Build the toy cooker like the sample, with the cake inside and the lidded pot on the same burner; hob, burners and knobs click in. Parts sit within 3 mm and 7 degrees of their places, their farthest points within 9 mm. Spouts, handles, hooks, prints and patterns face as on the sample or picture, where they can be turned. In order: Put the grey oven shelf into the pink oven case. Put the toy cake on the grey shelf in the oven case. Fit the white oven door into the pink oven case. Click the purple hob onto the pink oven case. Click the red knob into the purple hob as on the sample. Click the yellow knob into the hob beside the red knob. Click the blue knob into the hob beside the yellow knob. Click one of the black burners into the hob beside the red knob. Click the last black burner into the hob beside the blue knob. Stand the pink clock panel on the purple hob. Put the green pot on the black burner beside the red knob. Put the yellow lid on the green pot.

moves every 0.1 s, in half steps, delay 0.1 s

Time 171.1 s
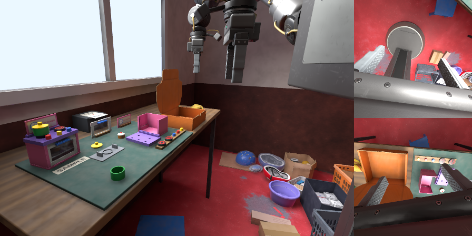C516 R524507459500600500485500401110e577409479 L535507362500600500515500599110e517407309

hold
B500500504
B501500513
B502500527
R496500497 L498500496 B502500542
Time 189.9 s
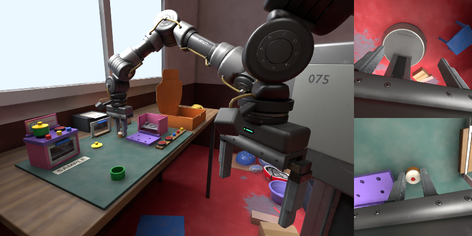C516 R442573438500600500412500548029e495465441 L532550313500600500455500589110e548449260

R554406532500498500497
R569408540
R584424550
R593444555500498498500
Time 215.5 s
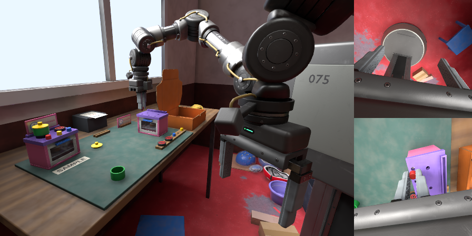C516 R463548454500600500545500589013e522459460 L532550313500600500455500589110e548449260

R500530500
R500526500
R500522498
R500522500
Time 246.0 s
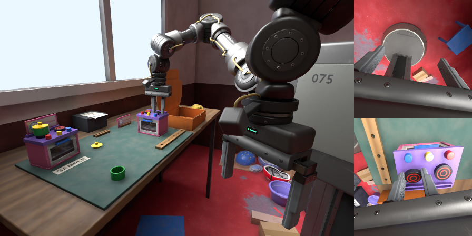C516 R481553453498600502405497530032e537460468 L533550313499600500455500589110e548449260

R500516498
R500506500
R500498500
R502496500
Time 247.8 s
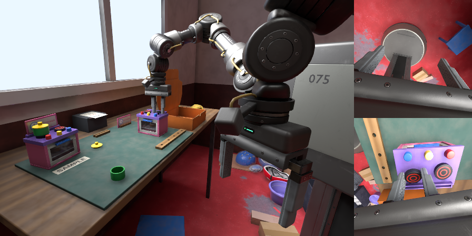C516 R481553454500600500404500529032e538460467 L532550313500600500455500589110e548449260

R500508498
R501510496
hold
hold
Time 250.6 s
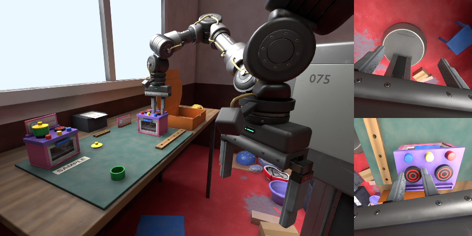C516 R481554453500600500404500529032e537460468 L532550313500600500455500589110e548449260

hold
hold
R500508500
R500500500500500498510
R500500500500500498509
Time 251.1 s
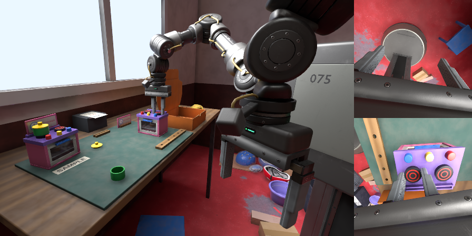C516 R481554453500600500404500529032e537460468 L532550313500600500455500589110e548449260

R500500498500500500500
hold
hold
hold
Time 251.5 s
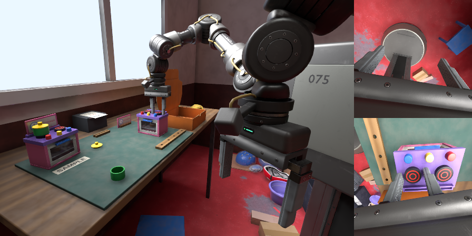C516 R481554453500600500404500529041e537460468 L532550313500600500455500589110e548449260

hold
R500486500
R495472503
R471458516500504500500
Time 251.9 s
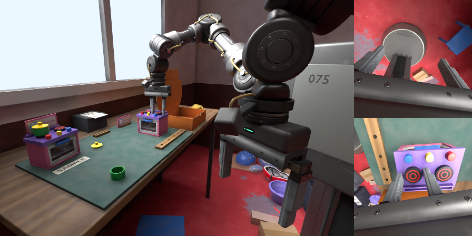C516 R481553453500600500404500529041e537460467 L532550313500600500455500589110e548449260

R445458533500506500483
R416470549500508500500
R401488559500510500500
R394508562500512500500
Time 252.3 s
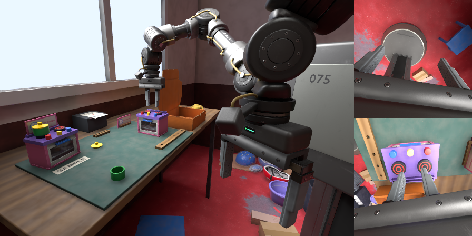C516 R472545459500600500405500533025e532457463 L532550313500600500455500589110e548449260

R396524562500512500500
R399538561502510500500
R403550557502510500500
R412556550502508502500
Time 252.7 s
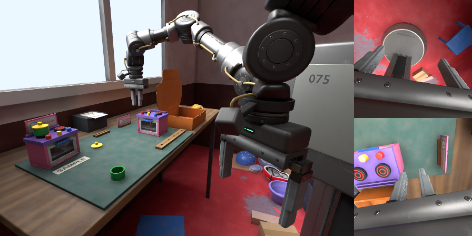C516 R451549471501600499408501540024e511463455 L532550313500600500455500589110e548449260

R425558544502508502500
R449546531
R467530520500504502500
R484514510500502502500
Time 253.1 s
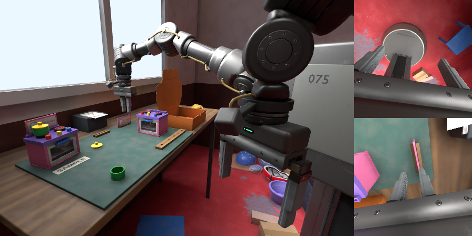C516 R436559480501600500411501545024e494476447 L532550313500600500455500589110e548449260

hold
R500500500
hold
hold
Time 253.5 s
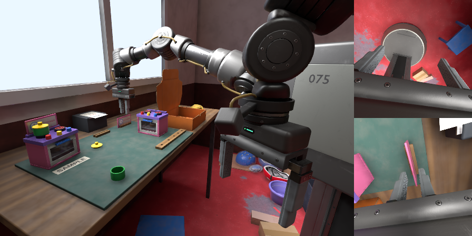C516 R434561481500600500411500545024e492479447 L532550313500600500455500589110e548449260

hold
hold
R500498498
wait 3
R500508498
R500518498
R500528498
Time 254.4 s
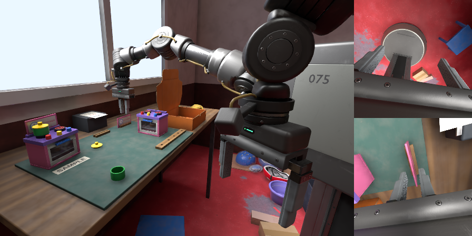C516 R434561481500600500411500545024e492479447 L532550313500600500455500589110e548449260

R500532500
R500530500
R500524500
R500512498
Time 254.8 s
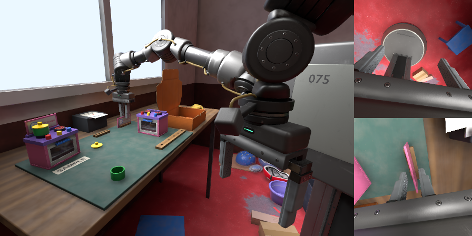C516 R434567481500600500411501545024e491482448 L532550313500600500455500589110e548449260

hold
hold
R500498500500500500476
hold
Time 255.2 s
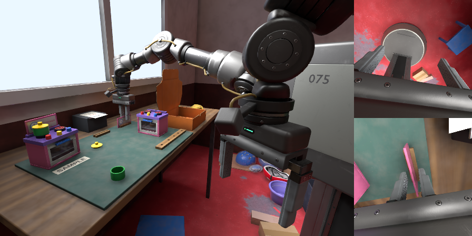C516 R434569480500600500411500545024e491482448 L532550313500600500455500589110e548449260

R500500500
hold
hold
hold
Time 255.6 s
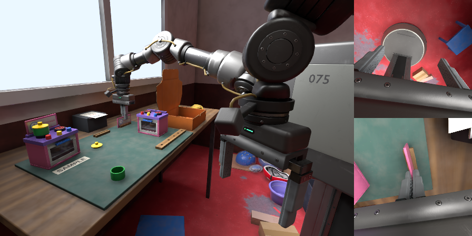C516 R434569480500600500411500545002e491482448 L532550313500600500455500589110e548449260

R500484500
R502468498500502500500
R509448495500510500500
R521434491500520500500
R540424485500538500500
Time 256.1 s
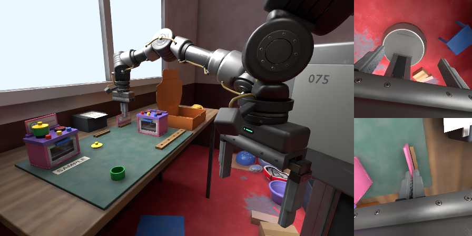C516 R435564480500600500412500547002e492479448 L532550313500600500455500589110e548449260

R557424480500554500500
R566426475500566498500
R570432474500568498500
R573440472500570498500e577450529
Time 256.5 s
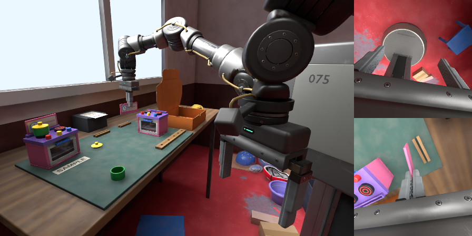C516 R444549477499600500432500574002e504468453 L532550313500600500455500589110e548449260

R573448472500572498500e580444519
R575458472500574498500e577444511
R575466472500572498500e575454511
R575480472498572500500e576470517
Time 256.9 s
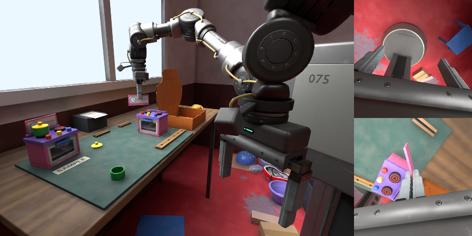C516 R458538471500600500475500597002e520458458 L532550313500600500455500589110e548449260

R572490474498572500500e572480518
R568506475498568500500e564490519
R560514476500562498500
R545518480500546498500
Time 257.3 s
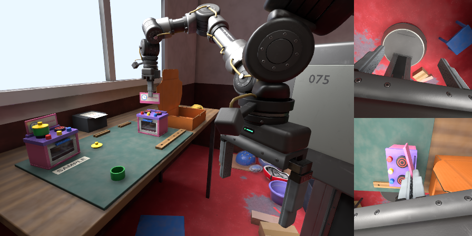C516 R473536466499600500523500597002e535453462 L532550313500600500455500589110e548449260

R528514488500528500500
R513508496500514500500
hold
R500500498
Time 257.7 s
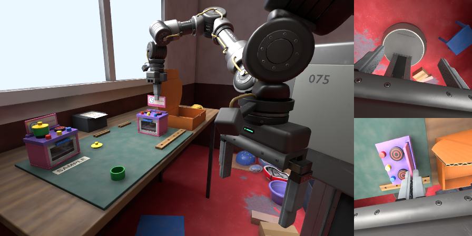C516 R480539464500600500545500589002e541455465 L532550313500600500455500589110e548449260

hold
hold
R500506500
R500516500
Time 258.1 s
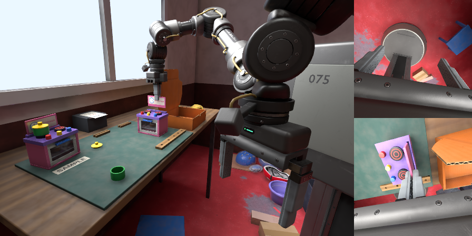C516 R480539463500600500546500589002e541455465 L532550313500600500455500589110e548449260

R500522500
R500520500
R502516498
R502512498
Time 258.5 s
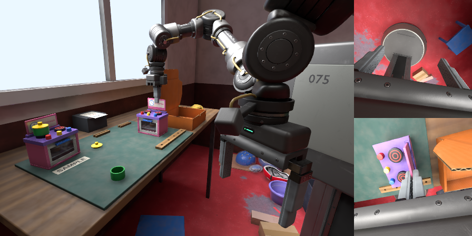C516 R479543463500600500546500589002e540457466 L532550313500600500455500589110e548449260

hold
R500508500
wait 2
R500496500
R500486500
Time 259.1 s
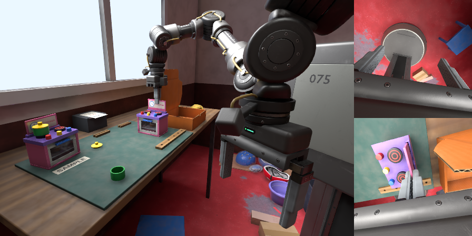C516 R480544463500600500546500589002e540457467 L532550313500600500455500589110e548449260

hold
R500490498
hold
hold
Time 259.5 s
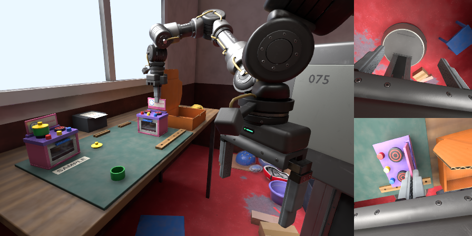C516 R480542463500600500546500589002e540456466 L532550313500600500455500589110e548449260

hold
hold
R502506500
R502512500
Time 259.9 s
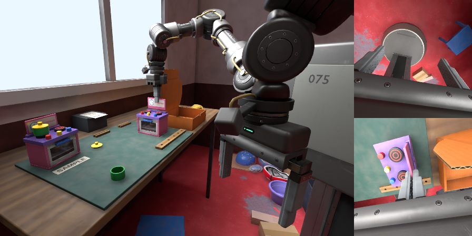C516 R479542463500600500546500589002e540456466 L532550313500600500455500589110e548449260

R500514500
R500512500
R500508500
hold
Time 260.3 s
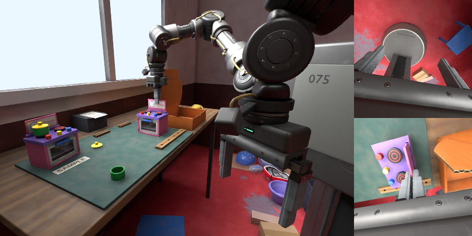C516 R480544463500600500546500589002e540457467 L532550313500600500455500589110e548449260

hold
R500510500
R500518500
R500516500
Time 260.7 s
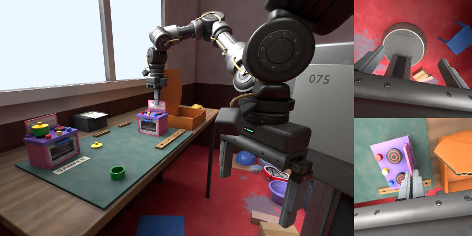C516 R480545463500600500546500589002e540458467 L532550313500600500455500589110e548449260

L500500500
hold
hold
R500504500
R500500500498500500511
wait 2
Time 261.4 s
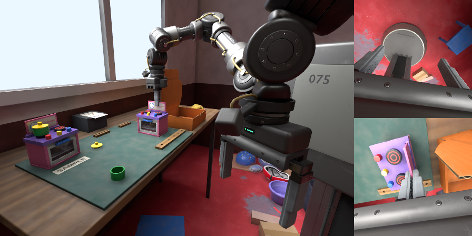C516 R480546464500600500546500589002e540459467 L532550313500600500455500589110e548449260

hold
R500498498
hold
hold
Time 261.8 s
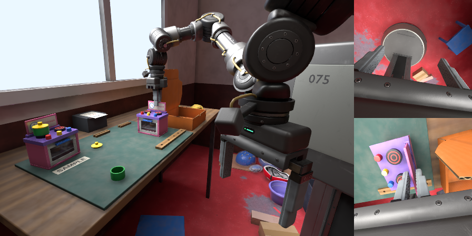C516 R480546463500600499546501589013e540459467 L532550313500600500455500589110e548449260

hold
R500484500
R500466500
R501440496
R498426486500498500500
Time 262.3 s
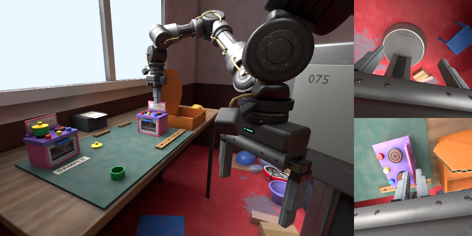C516 R479542463500600499546501589013e540457466 L532550313500600500455500589110e548449260

R491432450
R482452411500496500540
R478488382500494498540
R475518375500494498540
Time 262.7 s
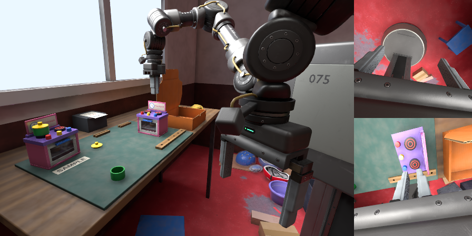C516 R477530451500600500544500590023e540450461 L532550313500600500455500589110e548449260

R475540373500496500500
R477550376498496500500
R477554378498494500500
R477558378498494502500
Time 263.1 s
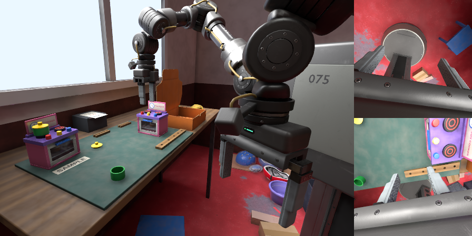C516 R472537427501600500541499591056e527450456 L532550313500600500455500589110e548449260

R477560376498494502500
R477562378
R476562380498496500500
R477562378498496500500
